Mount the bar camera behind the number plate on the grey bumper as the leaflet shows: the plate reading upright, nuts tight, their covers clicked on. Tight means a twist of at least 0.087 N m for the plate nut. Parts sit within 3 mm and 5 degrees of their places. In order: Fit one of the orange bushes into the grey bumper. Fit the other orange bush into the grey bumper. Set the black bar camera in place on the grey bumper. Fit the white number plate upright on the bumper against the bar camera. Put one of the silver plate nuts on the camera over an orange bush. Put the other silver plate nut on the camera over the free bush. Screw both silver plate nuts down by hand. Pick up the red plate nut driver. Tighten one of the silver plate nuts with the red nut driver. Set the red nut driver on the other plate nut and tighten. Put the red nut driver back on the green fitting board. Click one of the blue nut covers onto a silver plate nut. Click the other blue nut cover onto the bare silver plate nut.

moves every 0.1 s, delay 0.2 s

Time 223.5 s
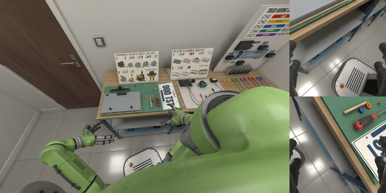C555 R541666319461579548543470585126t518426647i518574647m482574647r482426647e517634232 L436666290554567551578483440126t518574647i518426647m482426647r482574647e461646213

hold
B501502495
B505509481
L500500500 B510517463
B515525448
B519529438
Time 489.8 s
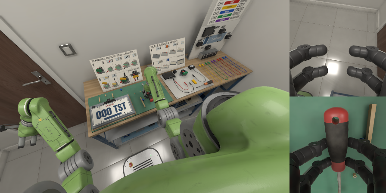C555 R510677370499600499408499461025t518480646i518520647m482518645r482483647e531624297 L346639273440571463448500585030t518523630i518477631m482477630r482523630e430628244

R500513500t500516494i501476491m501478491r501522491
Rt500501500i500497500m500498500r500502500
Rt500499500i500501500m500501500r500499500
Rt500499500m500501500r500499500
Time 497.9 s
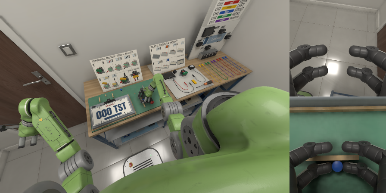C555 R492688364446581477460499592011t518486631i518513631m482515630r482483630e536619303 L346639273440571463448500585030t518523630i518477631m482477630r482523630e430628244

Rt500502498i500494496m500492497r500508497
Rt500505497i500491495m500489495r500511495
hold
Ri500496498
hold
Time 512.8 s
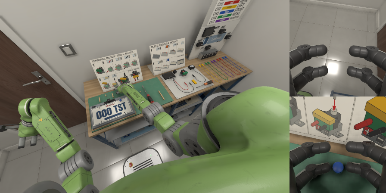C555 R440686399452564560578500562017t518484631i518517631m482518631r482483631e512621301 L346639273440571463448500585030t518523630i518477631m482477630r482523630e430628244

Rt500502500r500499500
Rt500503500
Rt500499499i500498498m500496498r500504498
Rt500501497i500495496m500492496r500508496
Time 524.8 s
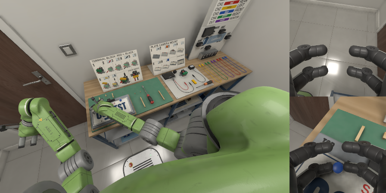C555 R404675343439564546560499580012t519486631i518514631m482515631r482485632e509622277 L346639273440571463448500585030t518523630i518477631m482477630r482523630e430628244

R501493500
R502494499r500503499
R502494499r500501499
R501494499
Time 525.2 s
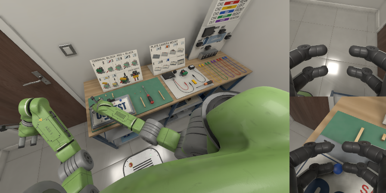C555 R404673343439564546560499580012t519486631i518514631m482514631r482486631e509621277 L346639273440571463448500585030t518523630i518477631m482477630r482523630e430628244

R501495500r500499500
hold
hold
R501499499
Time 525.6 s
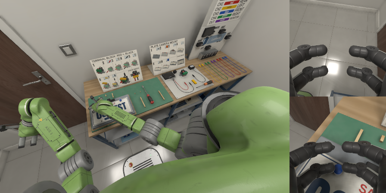C555 R404671343439564546560499580012t519486631i518514631m482514631r482487630e509621277 L346639273440571463448500585030t518523630i518477631m482477630r482523630e430628244

R501497499
R501490499
R503482500t500497500i500503500m500503500r500497500
R509474503t500492500i500508500m500509500r500491500
R516469506t500487500i500514500m500514500r500486500
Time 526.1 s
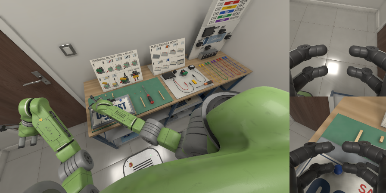C555 R404670343439564546560499580012t519486631i518514631m482514631r482487630e510620277 L346639273440571463448500585030t518523630i518477631m482477630r482523630e430628244

R523471509t500487500i500514500m500514500r500486500
R527477511t500491500
R526482511
R523484509
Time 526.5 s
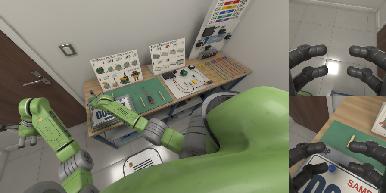C555 R409659345439564546560500580035t518474631i518525631m482526631r482475631e514618276 L346639273440571463448500585030t518523630i518477631m482477630r482523630e430628244

R518488507
R513491505
R507495503
hold
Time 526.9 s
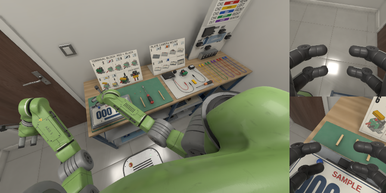C555 R418652349439564546560500580045t519469631i518530631m482530631r482470631e519617275 L346639273440571463448500585030t518523630i518477631m482477630r482523630e430628244

R501499499
hold
hold
hold
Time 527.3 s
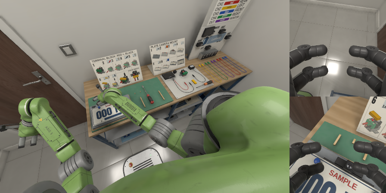C555 R420651350439564546560500580045t519469631i518530631m482530631r482470631e520617275 L346639273440571463448500585030t518523630i518477631m482477630r482523630e430628244

hold
hold
hold
hold
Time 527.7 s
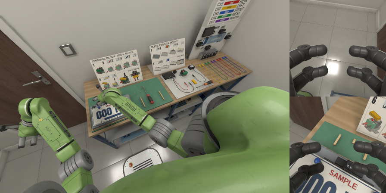C555 R420651350439564546560499580045t519469631i518530631m482530631r482470631e520617275 L346639273440571463448500585030t518523630i518477631m482477630r482523630e430628244

hold
hold
hold
hold
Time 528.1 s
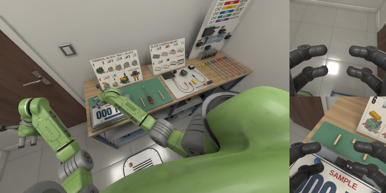C555 R420651350439564546560499580045t519469631i518530631m482530631r482470631e520617275 L346639273440571463448500585030t518523630i518477631m482477630r482523630e430628244

done
